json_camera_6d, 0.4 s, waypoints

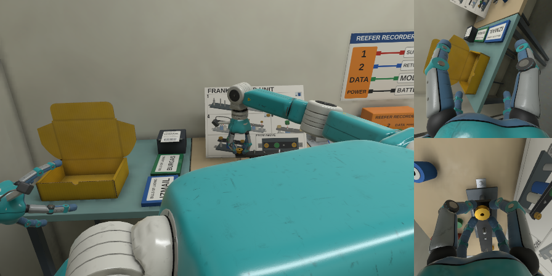R 122 41 1032, 3 92 40, 75 -29 60, 34, tips 0 -24 123, 24 0 123, 0 24 123, -24 0 123. L -356 126 617, 39 -1 92, 87 33 -36, 126, tips 0 73 123, 73 0 123, 0 -73 123, -73 0 123. Base. Camera 532, -3 -92 -40
{"right": {"position": [0.122, 0.041, 1.032], "rotation": [-0.664, -0.277, 0.694, 0.747, -0.287, 0.600], "gripper": 0.034, "thumb": [0.000, -0.024, 0.123], "index": [0.024, 0.000, 0.123], "middle": [0.000, 0.024, 0.123], "ring": [-0.024, 0.000, 0.123]}, "left": {"position": [-0.356, 0.126, 0.617], "rotation": [0.305, -0.943, -0.133, 0.870, 0.333, -0.363], "gripper": 0.126, "thumb": [0.000, 0.073, 0.123], "index": [0.073, 0.000, 0.123], "middle": [0.000, -0.073, 0.123], "ring": [-0.073, 0.000, 0.123]}, "base": [0.000, 0.000, 0.000]}

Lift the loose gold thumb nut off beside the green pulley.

{"right": {"position": [0.122, 0.042, 1.032], "rotation": [0.109, -0.399, 0.910, 0.994, 0.017, -0.111], "gripper": 0.035, "thumb": [0.000, -0.024, 0.123], "index": [0.024, 0.000, 0.122], "middle": [0.000, 0.024, 0.122], "ring": [-0.024, 0.000, 0.123]}, "left": {"position": [-0.355, 0.126, 0.617], "rotation": [0.305, -0.943, -0.133, 0.870, 0.333, -0.363], "gripper": 0.126, "thumb": [0.000, 0.073, 0.123], "index": [0.073, 0.000, 0.123], "middle": [0.000, -0.073, 0.123], "ring": [-0.073, 0.000, 0.123]}, "base": [0.000, 0.000, 0.000]}
